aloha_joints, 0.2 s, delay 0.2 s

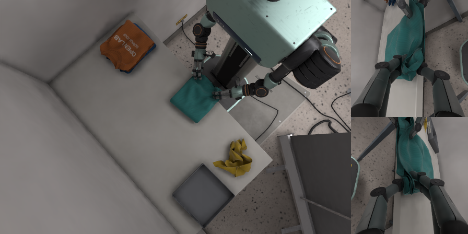R joints -50 -5 92 98 -40 -110, 186 -71 31, 63 63 -45, 57 2 82, 4, tips 0 -12 146, 12 7 147, -12 12 147. L joints -51 -5 92 104 -37 -112, 185 61 30, 68 -56 -47, -58 -2 -81, 1, tips 0 12 144, 12 -5 147, -12 -6 146. Torso joints 870. Base. Camera 518 103 1322, -7 -7 -99, -74 67 0
[-0.884, -0.095, 1.601, 1.822, -0.650, -1.960, 0.01, 0.000, 0.012, 0.144, 0.012, -0.005, 0.147, -0.012, -0.006, 0.146, -0.864, -0.094, 1.612, 1.706, -0.703, -1.913, 0.03, 0.000, -0.012, 0.146, 0.012, 0.007, 0.147, -0.012, 0.012, 0.147, 0.870, 0.000, 0.000, 0.000]

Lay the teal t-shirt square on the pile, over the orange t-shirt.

[-0.941, -0.099, 1.825, 1.384, -0.658, -1.415, 0.00, 0.000, -0.014, 0.129, 0.012, 0.018, 0.134, -0.012, 0.016, 0.134, -0.914, -0.102, 1.792, 1.420, -0.719, -1.548, 0.00, 0.000, 0.000, 0.141, 0.012, -0.004, 0.142, -0.012, 0.002, 0.143, 0.870, 0.000, 0.000, 0.000]
